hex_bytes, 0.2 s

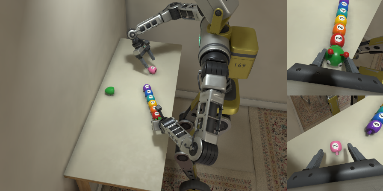R 39 1084 1305, 52 81 -28, -47 0 -88, 78. L 82 1134 874, -16 74 65, 97 0 23, 55. Base. Camera 1898, 0 73 69, 100 0 0

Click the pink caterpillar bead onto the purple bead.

7F27FD8438008008004B58008008008008008009E3800800800
